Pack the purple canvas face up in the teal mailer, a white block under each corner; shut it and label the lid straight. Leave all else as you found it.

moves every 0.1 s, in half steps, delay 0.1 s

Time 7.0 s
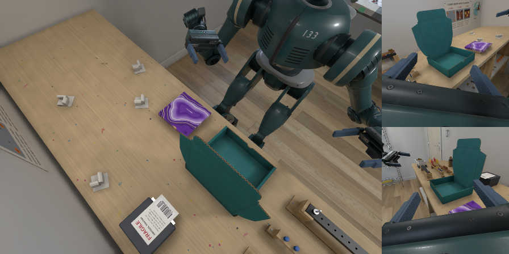C561 R524623383530507405407478469110e537684460 L619627307401507492495537593110e693670366

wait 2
L496500496
L491498489498498500500
L483498481496496500500
L476496474494494500500
L468496467494492500500
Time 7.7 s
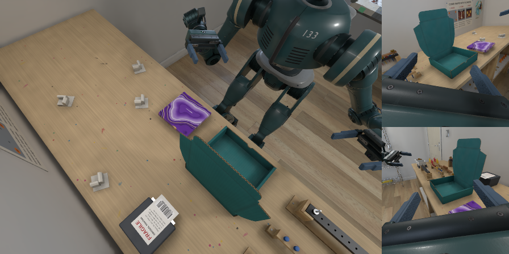C561 R524623383530507405407478469110e537684460 L617627304401507490494539592110e693670364

L463494463492490497500
L457492459488488497500
L451488454484486499500
L448482452480486498500
L444478451476484498500
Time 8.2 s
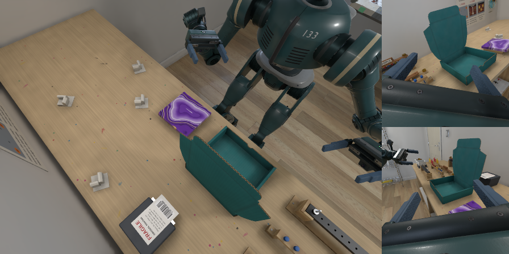C561 R524623383530507405407478469110e537684460 L606625293402506480485548586110e692668354

L442472451470484500500
L440464451460482499500
L441456455452482498500e489474441
L447448462444480498500e490470445
L456440470434480497500e490470451
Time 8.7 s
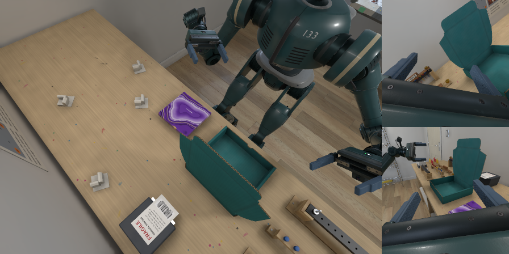C561 R524623383530507405407478469110e537684460 L591616282406498465475574563110e689663339

L464434479424480496500e489472457
L469430492416480495500e489474461
L474422502408478493500e489476465
L481420515402476490500e488478469
L484420529396474490500e490480473
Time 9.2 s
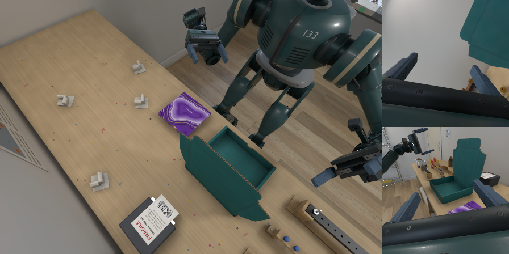C561 R523623383530507405407478469110e537684460 L582597279413472459473596491110e686655328

L483426543392474490500e490482475
L484430555389472489500e490480475
L483438567386472491500e492480477
L482448581384472491500
L479464589382472491500
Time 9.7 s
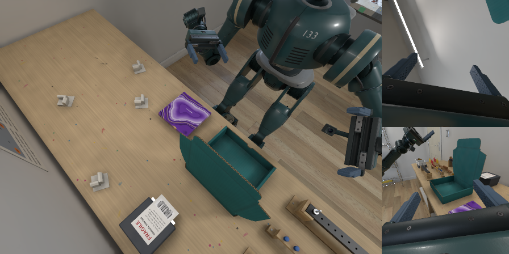C561 R524623383530507405407478469110e536684460 L577579293418446480493544410110e684650321

L475480594382474493500
L473498592384476493500e489482481
L473516592382476493500
L471534586384478493500
L472548578386482493500e495476486
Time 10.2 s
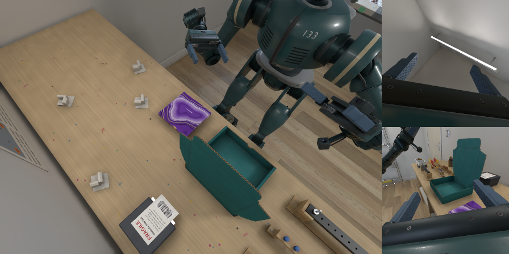C561 R524623383530507405407478469110e537684460 L571578317415450519515443419110e681644316

L473562566388486493500e493480485
L474574552390488491500e495478486
L477580536394490490500e499474486
L482586523399494488500e499470488
L485590507405496485500e501472490
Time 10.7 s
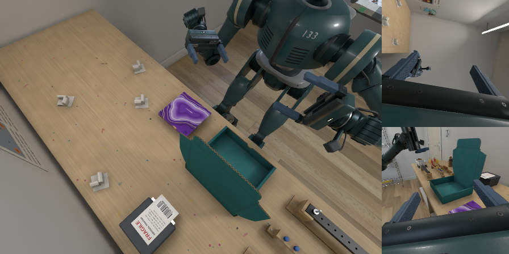C561 R523623383530507405407478469110e536684459 L564596331410488542516401506110e680638312

L491590491409498481500
L498586476413498479500
L505582462420498476500
L512576453426498474500
L516566445434498473500
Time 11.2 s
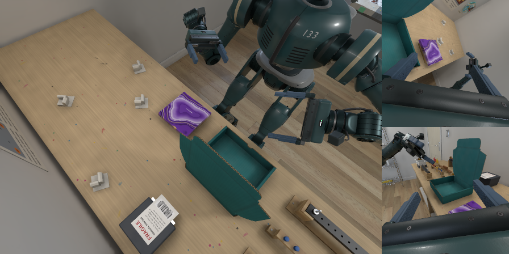C561 R524623383530507405407478469110e537684460 L563619326412535531500434575110e681630310

L523556440440496473500
L527546438448496474500e510470499
L529538440454494476500e512470501
L528528444462494477500e506478498
L526522452468494479500e504484498
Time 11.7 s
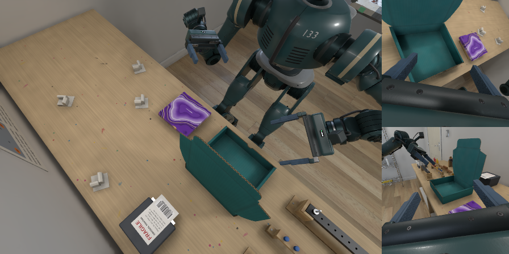C561 R524623383530507405407478469110e537684460 L569632311422562503488479597110e683623309

L523516458475496484500
L520510470481496488500
L514506479487498491500
L507504489492498495500
L502502494
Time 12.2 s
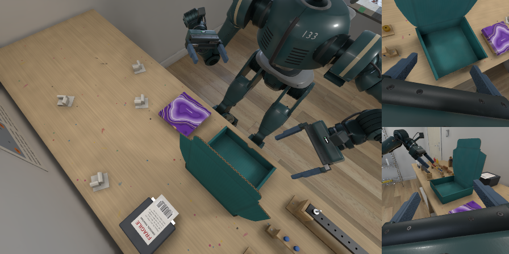C561 R524623383530507405407478469110e536684459 L574635302430571489483500599110e684620309

hold
hold
R496502496502502500460
R476512478508506499460
R449526458514512497460
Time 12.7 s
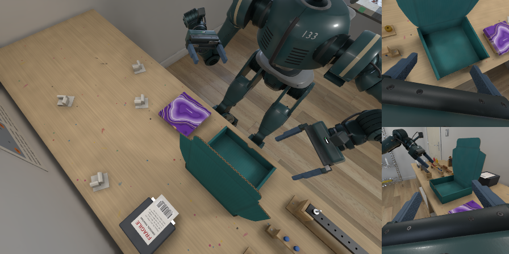C561 R523623382529508405407478470099e536684459 L575635302430570488483500599110e685620310

R423540436523518494460e464480477
R408548423529524492460e454474466
R398552416533526493460e447468458
R396554416535528493467e445466454
R396554416535528493500e448462448
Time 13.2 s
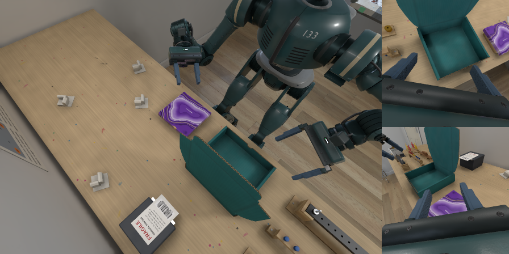C561 R501634364513529405402490483054e525679453 L575635302430570488483500599110e685619310

R396552416533528495500e450458442
R398552418533528495500e455454436
R398552420533528493500e459448431
R396552420533528493500e462438425
R400550422533528495500e468430423
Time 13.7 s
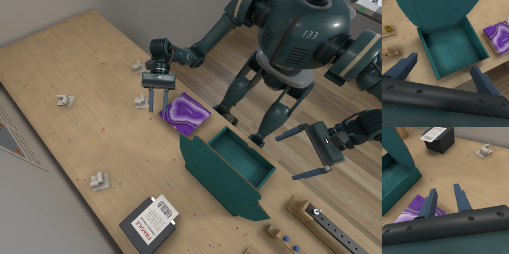C561 R475648342495556417400499505035e513667437 L575635302430570488483500599110e685620310

R415542433526524496500e475432430
R434532449520520496500e482440442
R462516473512512499500e491466467
R487504489
R498500498
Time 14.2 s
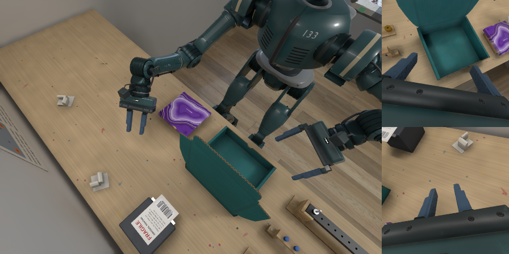C561 R458656329485571431402500520035e507652421 L575635302430570488483500599110e685619310

hold
hold
B500498500
B501495500
B503491500
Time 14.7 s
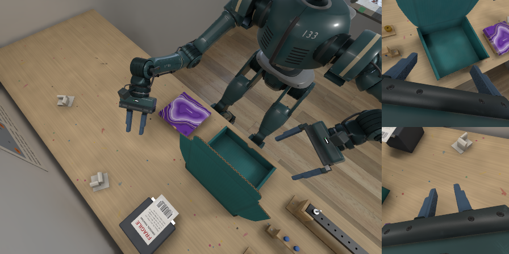C561 R458656330485571431402499521035e507652421 L574635302430570488483500599110e685620310

B504487500
B504483500
B505480499
B506476499
B507473500
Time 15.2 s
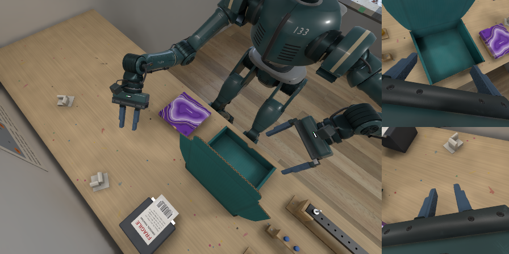C561 R451656334485571431402499521035e500652425 L567635306430570488483500599110e678620314

B507470500
B508468499
B508466499
B509464500
B509462500
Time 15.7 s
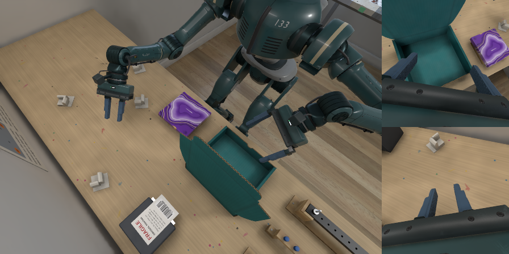C561 R436656343485571431402499521035e487652434 L552635315430570488483500599110e664620322

B510461499
B510460499
B510460499
B510460500
B510460500
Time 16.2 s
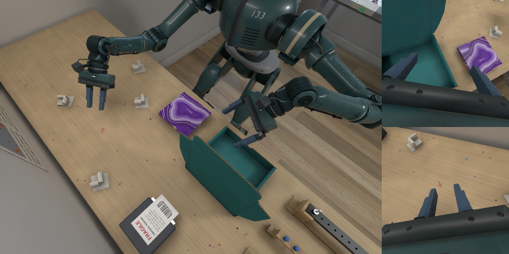C561 R418656355485571431402499521035e469652445 L534635326430570488483500599110e646620333

B510461499
B509462499
B509463499
B509465500
B508467500
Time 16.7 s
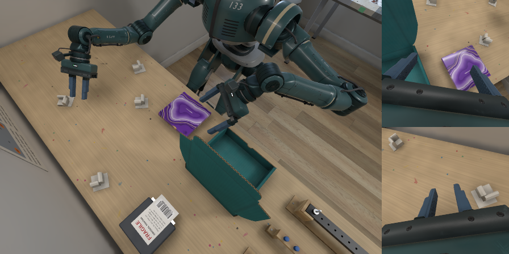C561 R400656366484571431402499521035e451652456 L516635337430570488484500599110e628620344

B507470499
B507473499
B506475499
B506478500
B504482500
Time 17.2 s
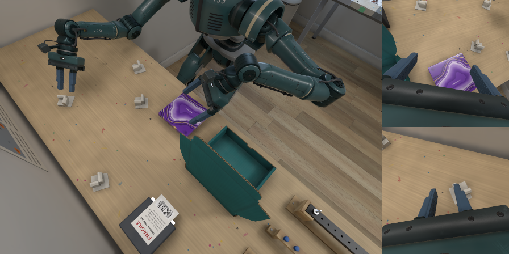C561 R387656374484571431402500522035e437652465 L502635345430570489484500599110e614620352

B504486500
B503489500
B502493500
hold
hold
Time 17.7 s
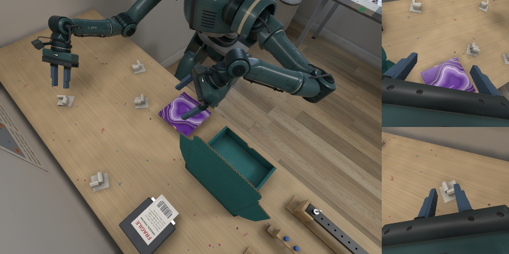C561 R381656378484571431402500522035e431652469 L497635349430570488484500599110e608620356

hold
hold
hold
R499512486
R496524472500502500500
R495538459
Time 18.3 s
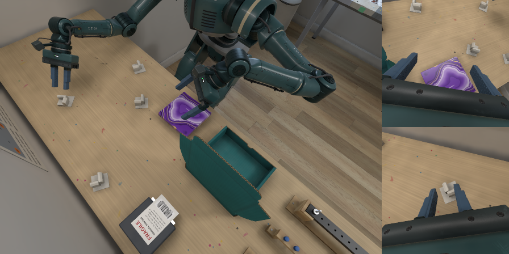C561 R381658376484571431402500522035e431652468 L497635349430570489484500599110e608620356

R495542458500504500500
R496540470
R497536482
R497530492
R498522496
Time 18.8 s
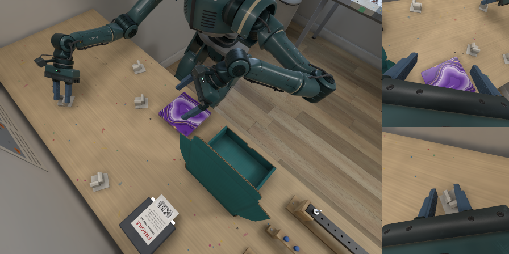C561 R380668368483571431403500524035e433650463 L497635349430570489484500599110e608620356

R500512498
hold
hold
hold
R500500500500500500474 L500500500500500500460
L500500500500500500460
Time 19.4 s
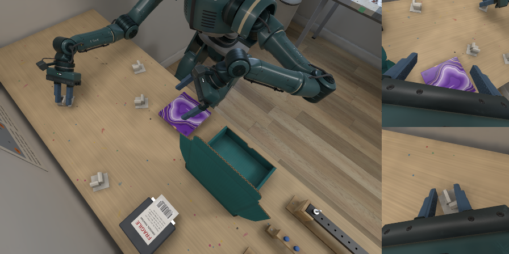C561 R380670367483571431403500524035e434651463 L497635349430570489484500599110e608620356

L500500500500500500460
L500500500500500500460
L500500500500500500460
L500500500500500500460
L500500500500500500460
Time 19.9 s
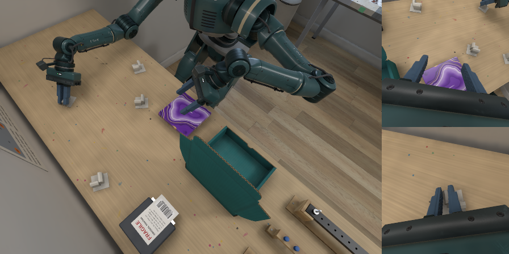C561 R380670367483571431403500524012e434651463 L497635349430570489484500599065e608620356

R500498500500500500496
hold
hold
hold
hold
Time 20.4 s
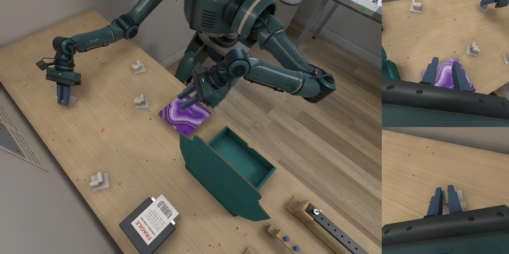C561 R380670367483571431403500524012e434651463 L497635349430570489484500599030e608620356

L487504511
L462510527500496498500
R500488500 L434518549500494498500
R500462500 L413524565502492496500
R500440500e480474502 L406526577502490496500
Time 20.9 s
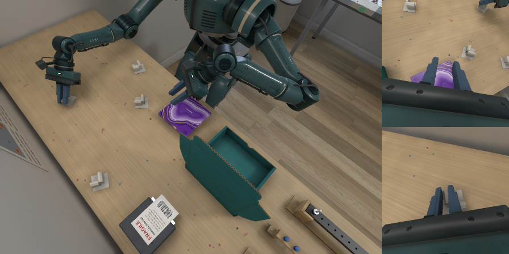C561 R380668367483571431403500524012e434651463 L488638356431571487481500598030e597626351

R500434500 L407528585500490496500
R498450502 L415530592498490498500
R500472500 L422532598500492498500
L431534607500492498500
L443536612500492496500
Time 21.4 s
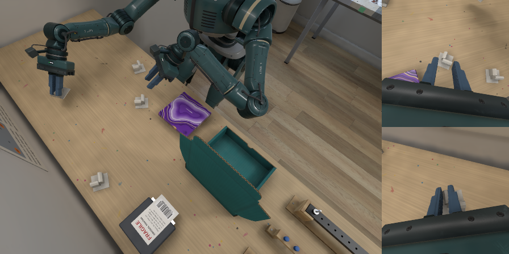C561 R380656368483571431403499524012e430645463 L466645379434573481473500596030e560638349

L455536615500492496500e382512543
L463536619500492498500e391480538
L471536620500492498500e395450534
L474538622502492498500e392432542
L477534609502492498500e402434548
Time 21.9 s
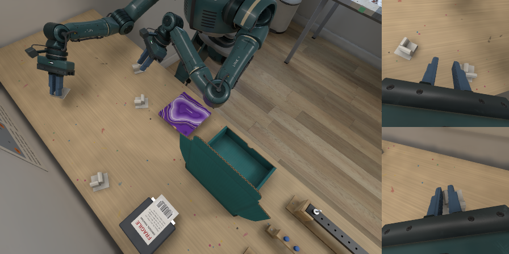C561 R380656367483571431403500524012e430645463 L455654410438574476465501594030e529636358

L483528589502494498500e420444552
L489520561502496498500e447462540
L496510530e476484520
Le496496504
L500500498500500500500
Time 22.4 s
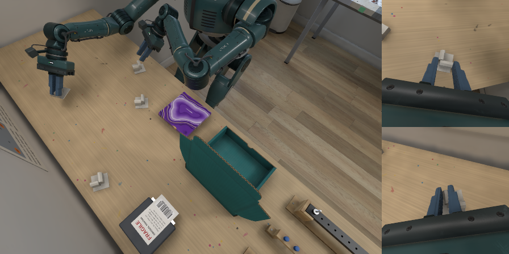C561 R380656367483571431403500524012e430645463 L452660426439575475462500592030e511624369

hold
L492502495
L481508486
L470518478500502500500
L464528473500504500500
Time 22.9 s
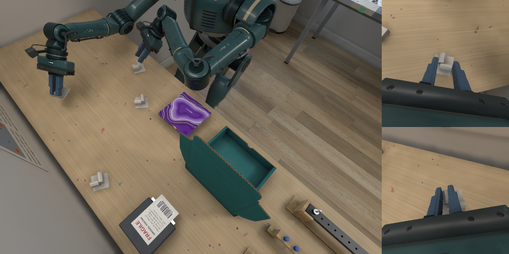C561 R380656367483571431403500524012e430645463 L450661425439575475462500592030e511624369

L470532478
L483532489
L492528495
L496522498
L496514498
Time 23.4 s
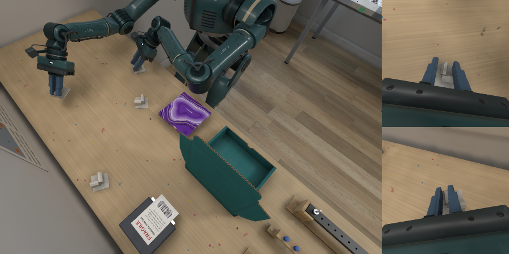C561 R380656367483571431403500524012e430645463 L444669421439575476463500593030e513628367

L498508500
hold
hold
hold
L500498500500500500479
hold
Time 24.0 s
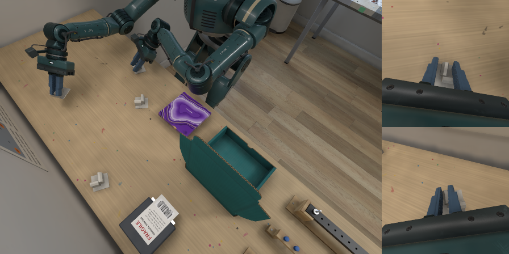C561 R380656367483571431403500524012e430645463 L444670421439575476463500593030e514629368

L500500500
hold
hold
hold
R501496516500502500500 L500484500500500500496
R501488542500504500500 L500454500
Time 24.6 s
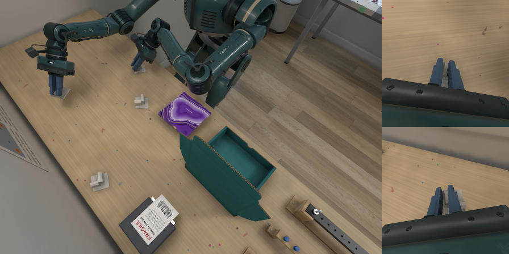C561 R380656368483571431403500524012e430645463 L444670421439575476463500593012e513629368

R498480574500508500500 L506432480500502500500
R498472600498510498500 L514426445498504500500
R499468614500512498500e490540575 L523438410494504498500
R499468618500512500500e492532574 L529460392492506497500
R497468618502512500500e490524573 L531476380492506497500
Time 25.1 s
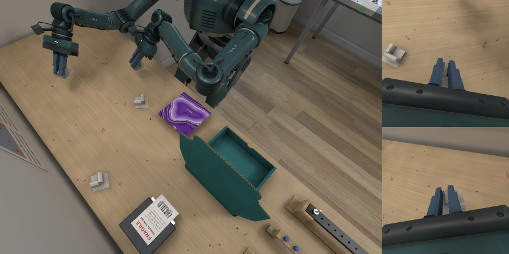C561 R380649390477570433405500532012e427653477 L447654408439575475466503594012e520620360

R497466620502512498500e490516575 L534480376494506498500
R497466620500512498500e492512574 L534480378492506497500
R497466620500512500500e494508574 L532480378492506497500
R497468620502514500500e497504570 L531482380492506497500
R495466618502514498500e494494582 L533482380492506497500
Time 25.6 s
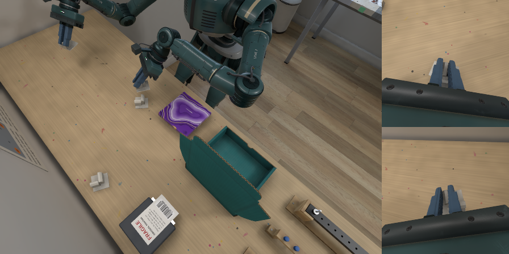C561 R379641422469570436410499543012e425658497 L455649376439575474472510595012e547616346

R495466618500512498500e492482596 L531482390492506499500
R495466620500512498500e493472612 L525486408494504500500
R496466622500512498500e501468614 L517490437496502500500
R497468620500512500500e511464611 L506496472
R495470610500512500500e518466598
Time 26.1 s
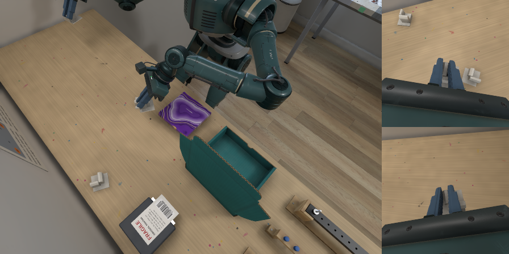C561 R378632453462570440415500553012e424653522 L461646353439574473476515596012e566613344

R497474590502510500500e518470576
R497482560502506498500e513482545
R498492528e505490518
R498500506500502500500 L500500500
L500500500500502498500
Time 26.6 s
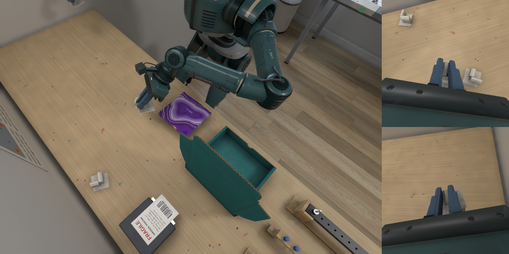C561 R378627470459571442418500558012e428648538 L461646353439574472475515596012e566613344

R500500500
L500500500500500500500
B500502503
B499506512
B497512525
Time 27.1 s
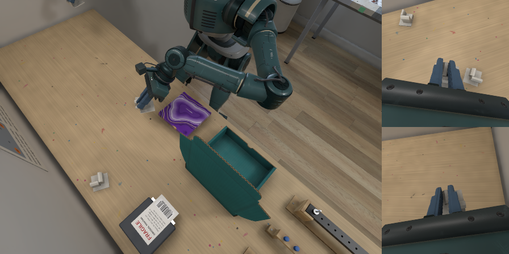C561 R378627469459570442418500558012e428648538 L462646352439574472475516596012e566613343

B496519538
B494525549
B493529557
B492533565
B492535570
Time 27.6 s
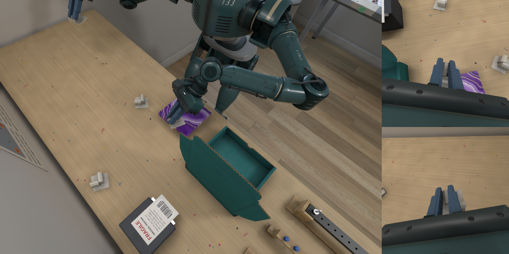C561 R391627437469571436410500544012e429648517 L493646336444574463460516590012e593613344

B491536573
B491535571
B491533568
B493530560
B494526553
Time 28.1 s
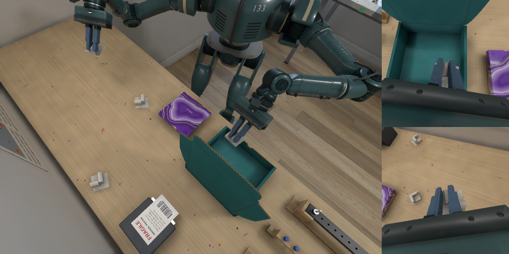C561 R420627393486571431402500520012e437648479 L545646320456574450439515578012e640613354

B495521542
B497515530
B499508517
L498500500
hold
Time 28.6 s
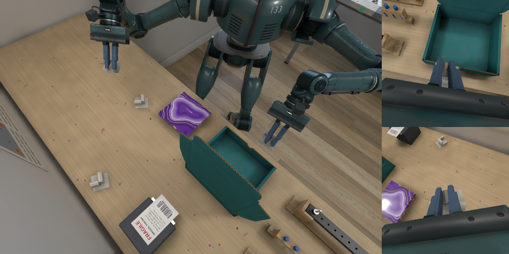C561 R438627375494571429400499508012e446648460 L570646318462574445430515570012e664613364

hold
hold
hold
L490508479
L480516454500502500500
